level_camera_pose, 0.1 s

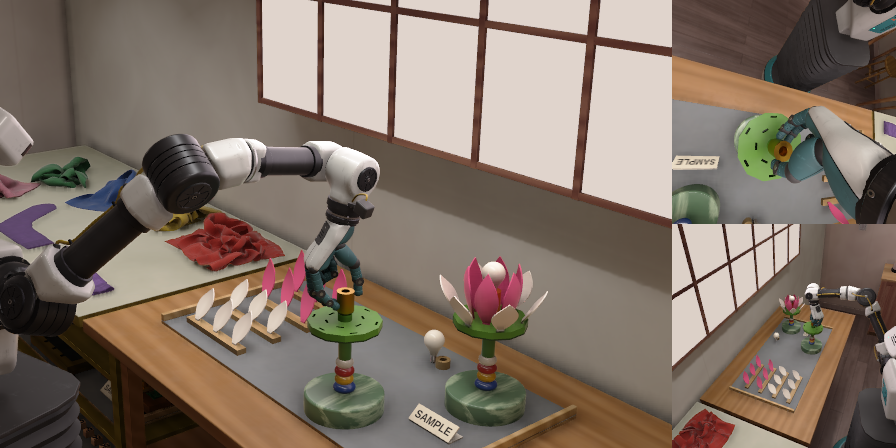R 22 681 1564, 39 92 9, -89 40 -20, 31, tips 14 22 124, 24 68 126, 6 68 126, -10 40 66, -22 39 60. Base. Camera 915, 0 33 94, 100 -1 0
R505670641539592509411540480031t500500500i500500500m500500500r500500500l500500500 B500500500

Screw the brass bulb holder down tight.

R506671641539591489412541524014t503522495i499492497m500491496r500500498l501501498
